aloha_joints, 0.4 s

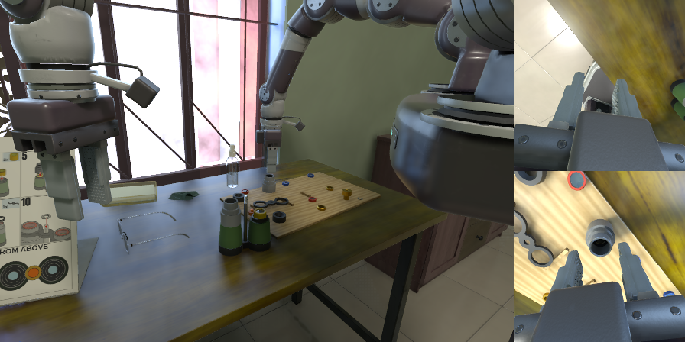R joints 17 66 6 81 0 28 -51, 506 -322 93, 0 0 -100, 56 -83 -1, 45. L joints 15 32 23 90 0 35 0, 466 292 226, 0 0 -100, 25 -97 0, 36. Torso joints 783. Base. Camera 133 481 382, 44 -84 -33, -88 -47 3
[0.253, 0.556, 0.407, 1.572, 0.008, 0.607, -0.002, 0.38, 0.292, 1.145, 0.096, 1.411, 0.005, 0.493, -0.891, 0.48, 0.783, 0.000, 0.000, 0.000]

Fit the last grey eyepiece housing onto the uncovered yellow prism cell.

[0.253, 0.556, 0.407, 1.572, 0.007, 0.607, -0.001, 0.38, 0.297, 1.168, 0.094, 1.387, 0.002, 0.496, -0.895, 0.48, 0.783, 0.000, 0.000, 0.000]
